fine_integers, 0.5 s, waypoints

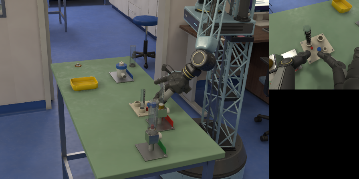R 461 607 59, 63 -20 -75, -28 -96 2, 21, tips 0 -23 176, 30 125 157, 0 21 178, -30 125 157. Camera 759 2028 791, -12 -90 -43, -99 12 3
46129,60742,5932,28060,-3899,10570,2120,0,-2325,17572,3034,12491,15665,0,2125,17794,-3034,12485,15671

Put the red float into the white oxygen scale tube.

48866,60462,6033,30514,4452,8669,2124,0,-2354,17584,3034,12485,15672,0,2103,17836,-3034,12478,15678
